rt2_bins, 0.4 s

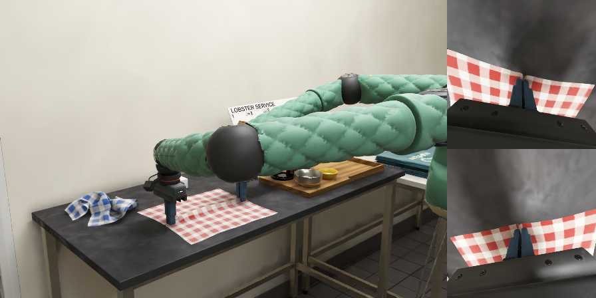R 700 322 13, 0 0 -100, -100 1 0, 3. L 704 612 13, 0 0 -100, 100 -1 0, 2. Base. Camera -408 1362 583, 73 -63 -25, -66 -75 -1

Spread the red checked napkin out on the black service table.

0 128 129 129 128 128 128 255 128 127 129 128 128 128 255 128 128 128
